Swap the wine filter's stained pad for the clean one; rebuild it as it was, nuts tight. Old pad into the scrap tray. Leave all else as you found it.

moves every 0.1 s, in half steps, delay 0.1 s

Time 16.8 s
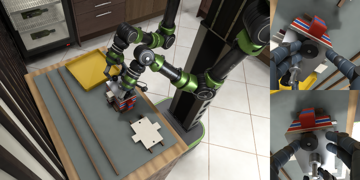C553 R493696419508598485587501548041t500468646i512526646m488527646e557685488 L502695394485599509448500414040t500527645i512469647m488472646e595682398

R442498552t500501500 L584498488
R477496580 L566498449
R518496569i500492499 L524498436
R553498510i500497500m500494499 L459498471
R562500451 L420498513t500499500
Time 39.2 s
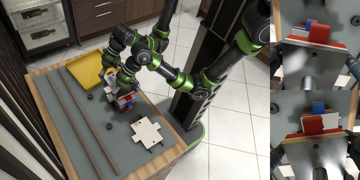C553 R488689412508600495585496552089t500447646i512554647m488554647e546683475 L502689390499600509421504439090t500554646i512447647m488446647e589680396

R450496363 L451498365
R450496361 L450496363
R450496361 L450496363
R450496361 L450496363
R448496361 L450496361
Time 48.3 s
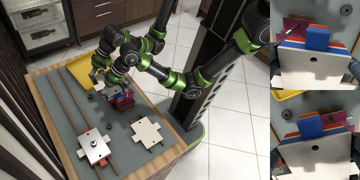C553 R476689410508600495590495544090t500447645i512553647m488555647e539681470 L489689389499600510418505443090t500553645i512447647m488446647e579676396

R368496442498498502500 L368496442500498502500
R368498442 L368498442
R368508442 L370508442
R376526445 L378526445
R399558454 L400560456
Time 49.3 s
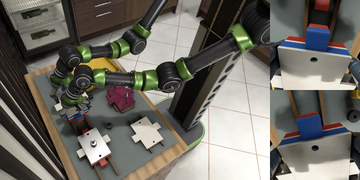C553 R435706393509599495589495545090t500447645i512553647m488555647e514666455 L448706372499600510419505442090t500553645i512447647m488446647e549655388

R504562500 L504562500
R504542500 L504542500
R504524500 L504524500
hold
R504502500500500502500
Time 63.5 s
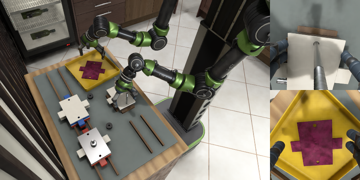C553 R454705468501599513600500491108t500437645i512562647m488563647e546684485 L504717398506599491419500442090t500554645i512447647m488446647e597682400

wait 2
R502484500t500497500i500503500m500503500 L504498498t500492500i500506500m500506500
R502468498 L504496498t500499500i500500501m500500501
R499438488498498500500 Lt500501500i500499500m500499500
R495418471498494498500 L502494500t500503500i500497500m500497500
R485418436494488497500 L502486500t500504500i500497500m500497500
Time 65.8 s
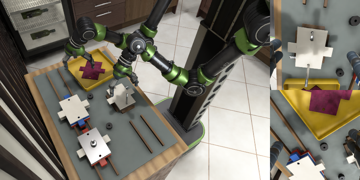C553 R445689430503600503598496518114t500433645i512565647m488566646e525676469 L502689398506599491419500442115t500566645i512435647m488435647e586679402

R497498477498494500500 L475498487
R490498450496490500500 L447498472506500503500
R483500425494484497500 L420498458510500503500
R475500400492480497500 L394500445511500505500
R471498384490476497500 L378498437513500506500
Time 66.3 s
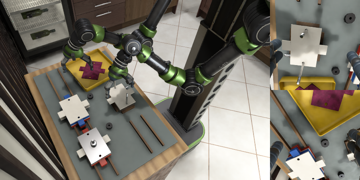C553 R443689425504600502597496522114t500433645i512565647m488566646e522675467 L495689395506600493419501442115t500566645i512435647m488435647e581677401

R471498374488474497500 L369498432513500508500
R471502374488474497500 L367498432513500508500
R474522382490476497500 L367498432513500510500
R479546401490480499500 L369500432513500508500
R486570432494486499500 L375514435513500508500
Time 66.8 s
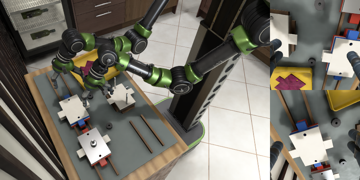C553 R437690402507600497592495538114t500433645i512565647m488566646e514667457 L470690382503600502418504442115t500566645i512435647m488435647e563667395

R495584461 L386532440511500507500
R498576484 L417562456509500507500
R502558496 L449584474
R504532500 L477584489
R504514500 L494568497
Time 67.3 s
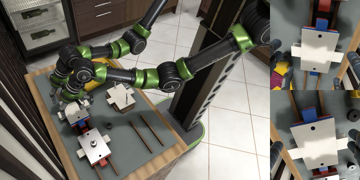C553 R435704393508600495590495544114t500433645i512565647m488566646e514666455 L449697372500600509418505443115t500566645i512435647m488435647e549654388

L502540500
L504520500
hold
hold
hold
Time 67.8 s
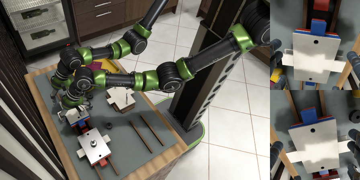C553 R435706393508600495590495544114t500433645i512565647m488566646e514666455 L448706372499600510418505443115t500566645i512435647m488435647e550655388

hold
R502510500 L502510500
R502524500 L502524500
R502550500 L502550498
R502566500498500500500 L502566498
R502568500 L502568498
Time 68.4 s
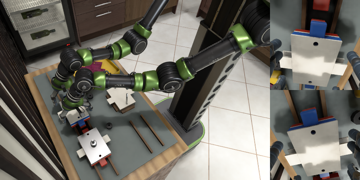C553 R435709393508600495590495544114t500433645i512565647m488566646e514666455 L448709372499600510418504443115t500566645i512435647m488435647e550655388

R502556500 L502554500
R504534500 L504534500
R504516500 L504516500
hold
hold
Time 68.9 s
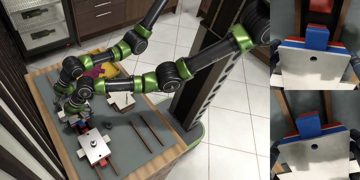C553 R435719393508600494590495544114t500433645i512565647m488566646e515667456 L448719372499600510418505443115t500566645i512435647m488435647e549654388

hold
Rt500509500i500492500m500491500 Lt500491500i500508500m500508500
Rt500512500i500489500m500488500 Lt500487500i500511500m500512500
Rt500512500i500489500m500488500 Lt500487500i500511500m500511500
Rt500502500i500499500m500498500 Lt500498500i500501500m500501500
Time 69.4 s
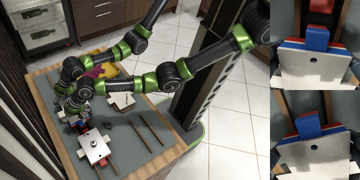C553 R435720393508600494590496544097t500442645i512557647m488557646e515667456 L448720372499600510418504443097t500557645i512443647m488443647e549654388

Rt500508501i500495501m500494501 Lt500492501i500506501m500506501
Rt500516501i500490501m500487501 Lt500484501i500511501m500512501
Rt500522500i500484501m500482501 Lt500477499i500517500m500518500
R502498500m500482501 Lt500479499m500518500
R502492500t500521499i500484500m500479500 L502492500t500479499i500517500m500519500
R502482500 L502482500
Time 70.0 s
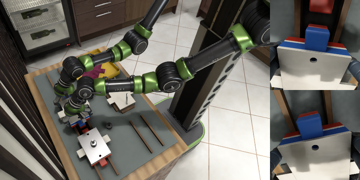C553 R435720393508600494590496544090t500447646i512553647m488556647e515667456 L448720372499600509418504443090t500552646i512446647m488445647e549654388

R502462500 L502462500
R502436500 L504436500
R504408500 L504408500
R506384501 L506384501
R517374506 L517374506
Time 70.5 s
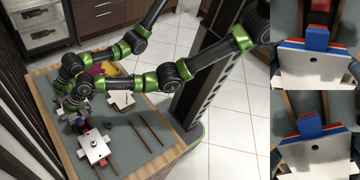C553 R435712393508600494590496544090t500447646i512553647m488556646e515667456 L448712372498600510418504443090t500552646i512446647m488445647e550655388

R538376517 L538376517
R567398530 L567398528
R596428541 L596428541
R617458550 L617458550
R626480555 L628480555
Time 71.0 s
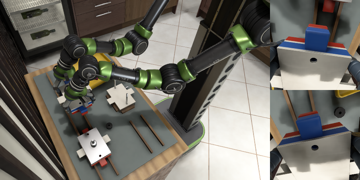C553 R442691396507600494590496544090t500447646i512553647m488555646e517668456 L455691375498600509418504443090t500552646i512446647m488445647e554659389

R630494558 L630494556
R630500556 L632500556
R630504558 L632504556
R632504558 L632504556
R628502555 L628504555
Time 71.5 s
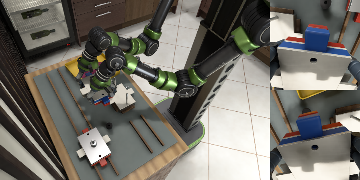C553 R466689406507600494590496544090t500447646i512553647m488555646e533678466 L480689385498600509418503443090t500552646i512446647m488445647e572673394

R621502552 L621504552
R604500544 L604502544
R579502533 L579502533
R552500522 L552502522
hold
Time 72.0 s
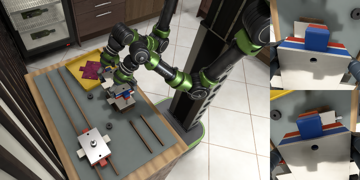C553 R488689416507600494590496544090t500447646i512553647m488555646e548684478 L501689395498600509418504443090t500552646i512446647m488445647e589680397

hold
hold
hold
hold
hold
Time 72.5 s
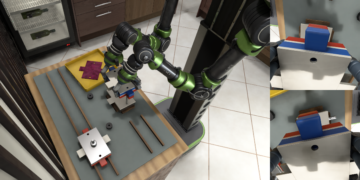C553 R491690417508600494590496544090t500447646i512553647m488555646e550684480 L505690396499600510418504443090t500552646i512446647m488445647e592681398

R504498502
R502500502 L502498502
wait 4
R504502500 L502504500
R504508500502500502500 L502508500
R502512500 L502512500
R502514500 L502514500
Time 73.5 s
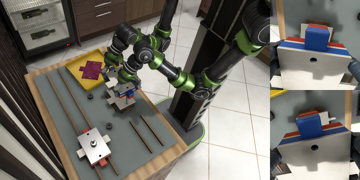C553 R491690417508600494590496544090t500447646i512553647m488555646e550684480 L505691396499600509418504443090t500552646i512446647m488445647e592681398

R502514500 L502514500
R502514500 L502514500
R502514500 L502514500
R502514500 L502514500
R504514500 L502514500
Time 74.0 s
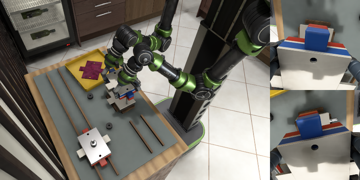C553 R491693417507600495590496544090t500447646i512553647m488555646e552684481 L505693396499600509418504443090t500552646i512446647m488445647e594682398

R504514500 L502514500
R504514500 L502514500
R502514500 L502514500
R502514500 L502514500
R502514500 L502514500
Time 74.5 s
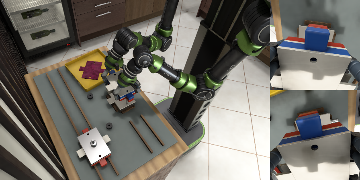C553 R491696417507600495590496544090t500447646i512553647m488555646e553684483 L505697396499600509418504443090t500552646i512446647m488445647e595682398

R502514500 L502514500
R502514500 L502514500
R502514500 L502514500
R502514500 L502516500
R502512500 L502514500
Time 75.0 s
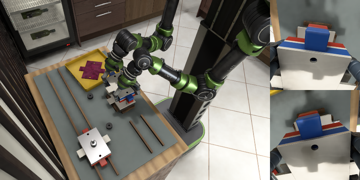C553 R491700417507600495590496544090t500447646i512553647m488555646e554685484 L505700396499600509418504443090t500552646i512446647m488445647e597682397

R504508502
hold
hold
hold
R502498500
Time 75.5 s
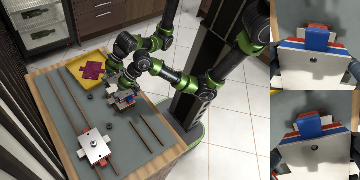C553 R491701417507600495590496544090t500447645i512553647m488555646e555685485 L505702396499600510418504443090t500552646i512446647m488445647e598683397

hold
R500500500498500500500
R500502500 L500502500500498500500
R500508500 L500506500
R500510500 L502510502
R502514500 L502512502
R502514500 L502514500
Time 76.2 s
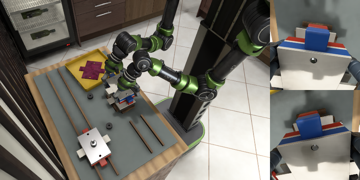C553 R491702417507600494590496544090t500447645i512553647m488555646e555685485 L504703396499600509418504443090t500552646i512446647m488445647e598683397

R502514500 L502514500
R502514500 L502514500
R502514500500500502500 L502514500
R502514500 L502514500
R502514500 L502514500
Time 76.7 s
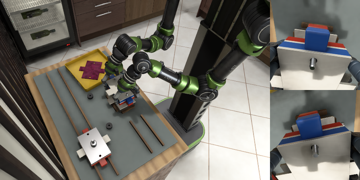C553 R491706417507600494590496544090t500447645i512553647m488555646e556685486 L504706396499600509418504442090t500552646i512446647m488445647e599683397

R502514500 L504516500
R502516500 L502516500
R502516500 L502516500
R502514500 L502514500
R502514500 L502514500
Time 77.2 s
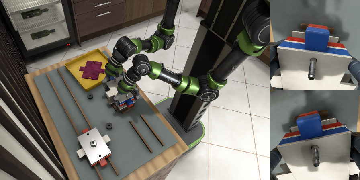C553 R491709417507600494589496545090t500447645i512553647m488555646e557685487 L504709396499600509418504442090t500552646i512446647m488445647e600683397

R502514500 L502514500
R502514500 L502514502
R502514500 L502514502
R502514500 L502514502
R502514500 L502514500
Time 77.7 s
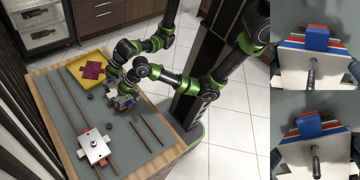C553 R491712417507600494589496545090t500447645i512553647m488555646e558685488 L504712396498600509418504442090t500552646i512446647m488445647e601683397

R502512500 L502512500
R502508500 L502508500
hold
hold
hold
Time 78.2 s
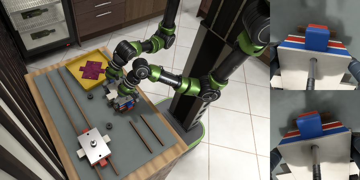C553 R491714417507600494589496545090t500447645i512553647m488555646e558685489 L504714396498600509418504442090t500552646i512446647m488445647e602684397

Rt500519500i500487500m500482501 Lt500482499i500516500m500517500
Rt500508500i500494500m500492500 Lt500492500i500507500m500507500
R502498500t500499500i500501500m500501500 L502496500t500501500i500499500m500499500
R502496500t500498500i500502500m500502500 L502494500t500501500i500498500m500498500
Rt500497500i500503500m500503500 Lt500502500i500497500m500497500
R502492500t500497500i500504500m500503500 L502492500t500503500i500496500m500496500
R502482502t500490500i500510500m500508500 L502482500t500512500i500491500m500491500
R502468502t500490500 L502468502t500512500
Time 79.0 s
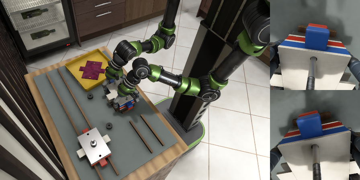C553 R491714417507600494590496544098t500442645i512557647m488559646e558685489 L504714396499600510418504442098t500556645i512442647m488441647e602684397

R502438502 L502438502t500508500m500495500
R502410498 L500410500t500503500m500499500
R497384488i500501499 L497384490
R491376473 L491376473
R479398441500498498500 L479398439
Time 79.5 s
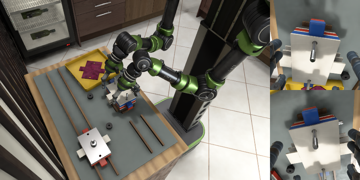C553 R491700416506600494590497544115t500433645i512565647m488565646e555685485 L504700396498600510419504442115t500567645i512435647m488434647e598683397

R465430407500496498500 L465430405500498500500
R456462380500494498500 L456462378
R449480365500494500500 L452482363
R448490361500494500500 L450494359
R448496361 L450498359498498500500
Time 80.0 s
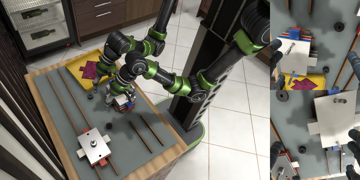C553 R483688397508600495588496547115t500433645i512565646m488566646e541680467 L496688376499599510419505442115t500567645i512435647m488434647e585679393

R448498361498496500500 L450498361
R448498361498496502500 L448498361
R448498361498494502500 L448498361500498502500
R448498361 L448498359500498502500
R447504365498494502500 L448502361500496502500
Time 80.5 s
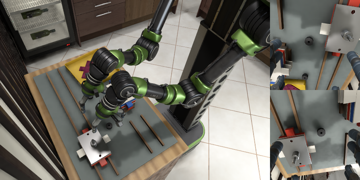C553 R472688370508600495587495550115t500433645i512565646m488566646e529670448 L486688349499600510420505441115t500567645i512435647m488434647e574673382

R451512371 L453510370
R461540401498496500500 L464538399
R475566437 L477566435
R487590470 L490588469
R497596492 L497594490
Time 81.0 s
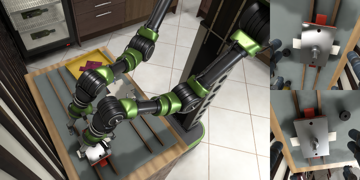C553 R464694349509600496585495552115t500433645i512565646m488566646e521656433 L478695328499599510420505440115t500567645i512435647m488434647e566665371

R500584500 L500582498
R502564502 L502562502
R500538502 L502538502
R500520502
hold
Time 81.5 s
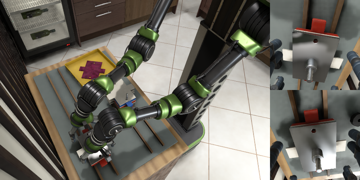C553 R464708348509600495585495552115t500433645i512565646m488566646e522656433 L478708327498600510420505440115t500567645i512435647m488434647e569667371

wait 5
R502498504 L500498502
hold
hold
hold
R500506502 L500506502
R500518502 L502518502
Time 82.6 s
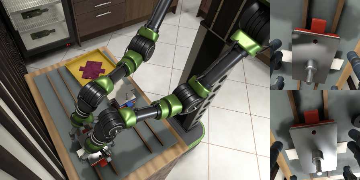C553 R464709349508600495585496552115t500433645i512565646m488566646e522657433 L477709327498600510420504440115t500567645i512435647m488434647e569667371

R500538502 L502538502
R502554502 L504554502
R502554504 L502556502
R502544504500500502500 L502544502498498500500
R502526502 L502528502
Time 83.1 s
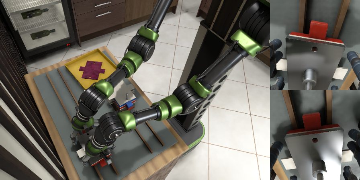C553 R463717349509600495585495552115t500433645i512565646m488566646e522657433 L477717327498600510420505440115t500567645i512435647m488434647e570668372

hold
R502504502 L502504504500500500500
hold
hold
L502498502
Rt500505500i500495500m500495500 Lt500496500i500503500m500504500
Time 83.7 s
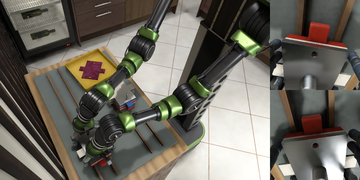C553 R463720349508600495585496552115t500433645i512565646m488566646e522657433 L477720327498600509421504439115t500567645i512435647m488434647e570668372

Rt500512500i500487500m500487500 Lt500488500i500511500m500511500
Rt500512500 Lt500488500i500511500m500511500
Rt500505500i500499500m500499500 Lt500489500i500511500m500511500
Rt500505501i500496501m500496501 Lt500495500i500503500m500504500
Rt500513501i500490501m500490501 Lt500488501i500507501m500509501
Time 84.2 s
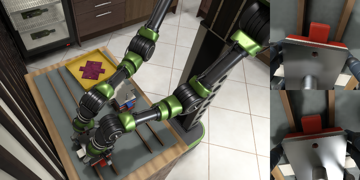C553 R463720349508600495585496552095t500444645i512556647m488556647e522657433 L477720327498600509421504439093t500555645i512446647m488445647e570668372

Rt500521500i500483501m500483501 Lt500480500i500513501m500515501
Rm500484500 Lt500479500i500515501m500517501
R502496502t500521499i500483500m500482500 L502496502t500478499i500517500m500519500
R502488502i500482500 L502488502m500520500
R502474502 L502474502
R502446502 L500446502t500479499
R502420504 L502420502
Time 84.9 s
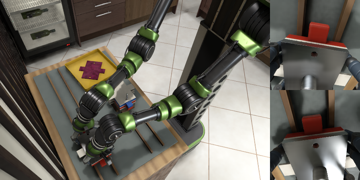C553 R463719349508600495585496552089t500447646i512553647m488554647e522657433 L477719327499600509421505439090t500553646i512447647m488445647e570668372

R502390504 L502390504
R505374511 L505374509
R512372532 L511370529
R521382557 L522382555
R534414589 L534412587
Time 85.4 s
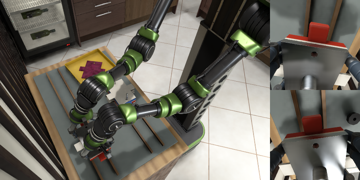C553 R464700350507600495585496552089t500447646i512553647m488554647e522657434 L478700328498600509421504439090t500553645i512447647m488445647e568666372

R543444612 L543444612
R549472629 L550472627
R553488635 L553490633
R553496635 L553498635
R553500635 L553502635
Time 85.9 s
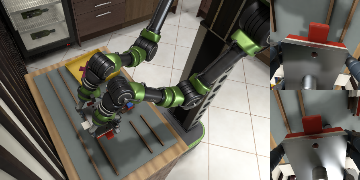C553 R471689369507600494585497552089t500447646i512553647m488554647e528668446 L485689348498600509421504439090t500553645i512447647m488445647e573672380

R553502635 L553502635
R555502635 L555502635
R554502637 L555502635
R555500635 L555502633
R551500629 L552502627
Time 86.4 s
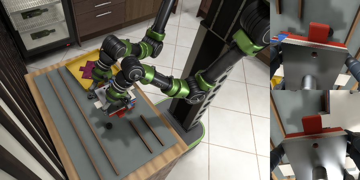C553 R481689395507600494585497552089t500447646i512553647m488554647e538679464 L495689373498600509421504439090t500553645i512447647m488445647e583678391

R547500616 L547502616500500500500
R537500593 L538502591
R528500568 L529502566
L518500538
R510498519
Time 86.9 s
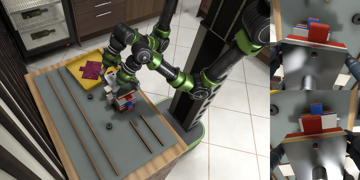C553 R489689416507600494585497552089t500447645i512553647m488554647e549684479 L503689395498600509420503440090t500553645i512447647m488445647e591681397

hold
hold
hold
hold
R502500502 L502500500500500500500
R502506500 L502506498
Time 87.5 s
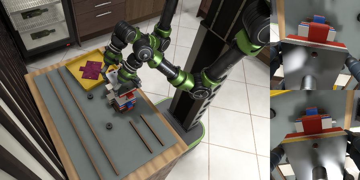C553 R490690418508600495585496552089t500447645i512553647m488554647e550684480 L504690397498600509420504440090t500553645i512447647m488445647e591681398

R502510500 L502510498
R504512500500502500500 L504514498502500500500
R504512500 L504514498
R504512500 L504514498
R502512500502500500500 L502514500
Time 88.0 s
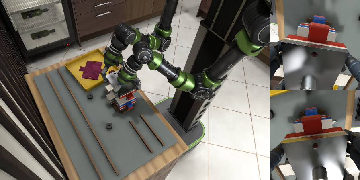C553 R491692418508600495586496551089t500447645i512553647m488554647e551684481 L504692397498600510420505440090t500553645i512447647m488445647e592681398

R502514502 L502514500
R502514502 L502514500
R502514500 L502514500
R502514500 L502514500
R502514500 L502514500
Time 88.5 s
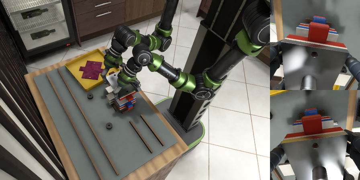C553 R490695418508600496586495551089t500447645i512553647m488554647e552684482 L504695397499599510420505440090t500553645i512447647m488445647e594682398

R502514502 L502514500
R502514502 L502514500
R502512500 L502514500
R502512500 L502514498
R502512500 L504512498
